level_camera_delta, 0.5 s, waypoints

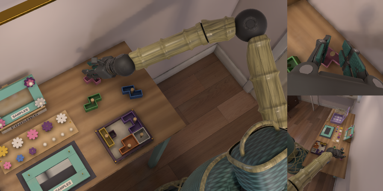R -87 1462 762, -60 75 28, 42 0 91, 34. Camera 1532, 9 91 40, 100 -10 0

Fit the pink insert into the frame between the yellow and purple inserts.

R498512500500500500496
